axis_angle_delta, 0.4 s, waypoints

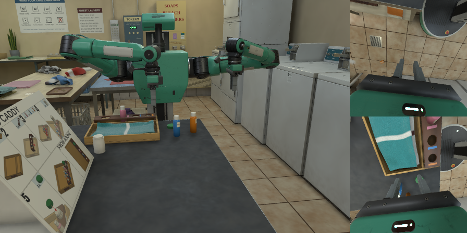R 528 -62 147, -2 -1 -100, -100 1 2, 48. L 400 347 164, -1 0 -100, -100 3 1, 26. Base. Camera 1691 -96 443, -95 11 -30, 12 99 -2

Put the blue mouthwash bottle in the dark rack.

right position: 6.4 9.3 -2.8; rotation: 0.45 -0.88 0.16 0.4; gripper: 5.1
left position: 0.0 0.0 0.0; rotation: -0.98 0.18 0.01 0.1
